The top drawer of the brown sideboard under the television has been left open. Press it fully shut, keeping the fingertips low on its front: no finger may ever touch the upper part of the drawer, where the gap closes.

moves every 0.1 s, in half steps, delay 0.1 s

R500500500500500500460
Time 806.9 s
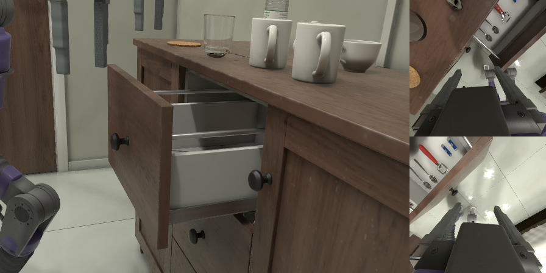C518 R457528403500600500465500406080e362434429 L470517488500600500465500406080e374427517

R497512501500496496460
R494530504501490487460
R491548507502484479460
R487564510502480473460
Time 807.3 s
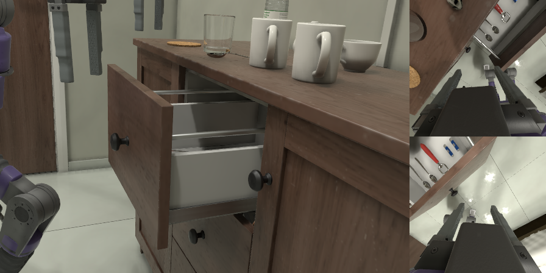C518 R457532403506600501470502405056e360433430 L470517488500600500465500406080e374427517

R487572510501476470460
R487572510499476470464
R491572511499476470500
R490572513501476470500
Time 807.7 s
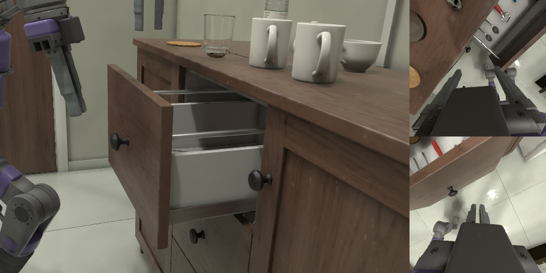C518 R454548406528596504488508401000e356431430 L470517488500600500465500406080e374427517

R494572515501476470500
R498572514501476470500
R503572519501476470500
R507572520501476470500
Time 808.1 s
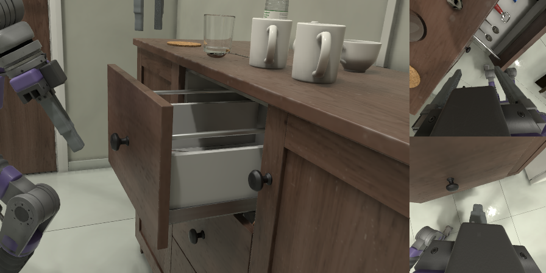C518 R453564409548587512509509401000e362435426 L470517488500600500465500406080e374427517

R514568523501476470500
R524564525501476470500
R534552527501476470500
R543540528502476473500
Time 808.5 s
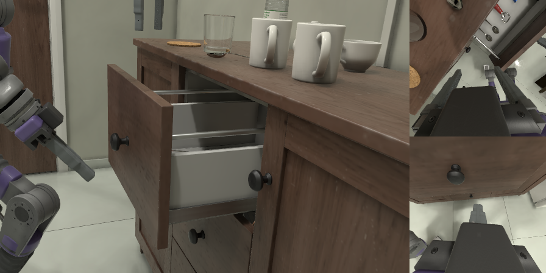C518 R457578414564573523528505404000e379448418 L470517488500600500465500406080e374427517

R543526526501480477500
R537512521500486483500
R523502513500492489500
R509500504
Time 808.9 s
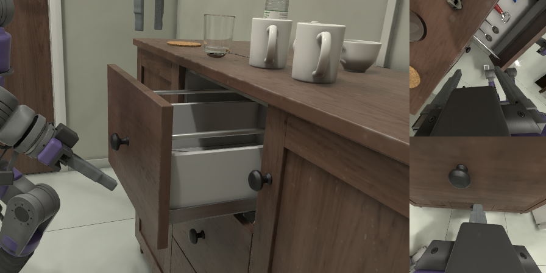C518 R466583419572562532540500409000e389460414 L470517488500600500465500406080e374427517

R502500501500498500500
hold
hold
R506500502
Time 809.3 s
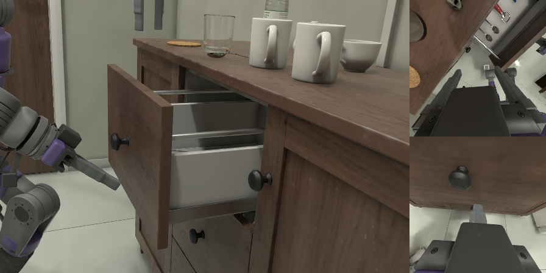C518 R466583420572562533542500409000e390461414 L470517488500600500465500406080e374427517

R517500507
R522500511
R523500512
R527500513
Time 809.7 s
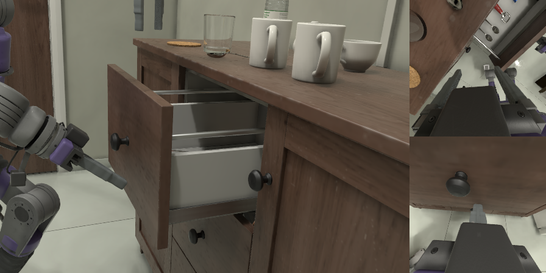C518 R470583421572562533542500409000e390461415 L470517488500600500465500406080e374427517

R533500513
R549500522
R567500531
R580500537
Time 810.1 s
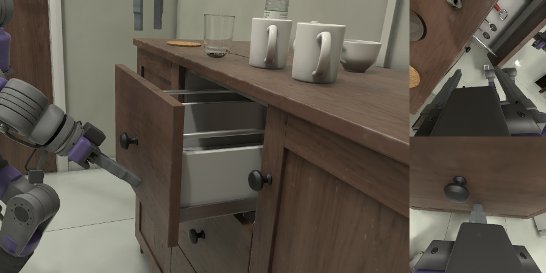C518 R477583424571562533542500409000e392462417 L470517488500600500465500406080e374427517

R589500540
R591500541
R591500541
R580500537
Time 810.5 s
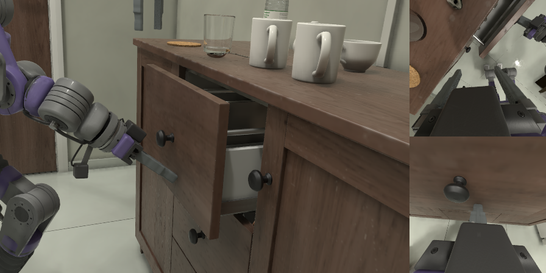C518 R494583432571563533542500409000e396465422 L470517488500600500465500406080e374427517

R567500531
R553500524
R542500519
R533500515
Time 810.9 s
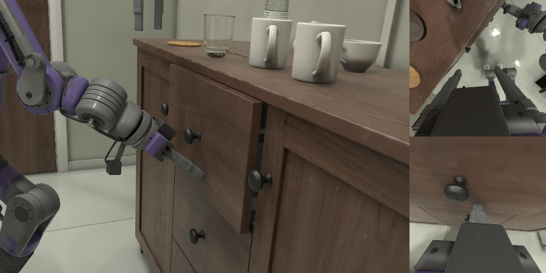C518 R506583438571562533542500409000e399470426 L470517488500600500465500406080e374427517

R527500513
R523500512
R520500510
R520500510
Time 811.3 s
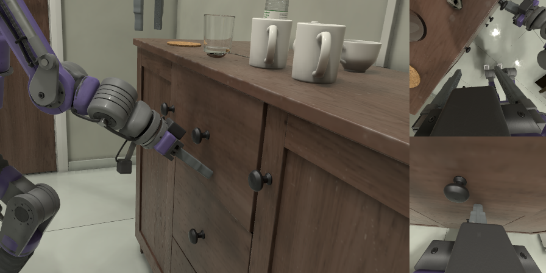C518 R510583439571562533542500409000e400471427 L470517488500600500465500406080e374427517

R520500510
R516500509
hold
hold
R498486499
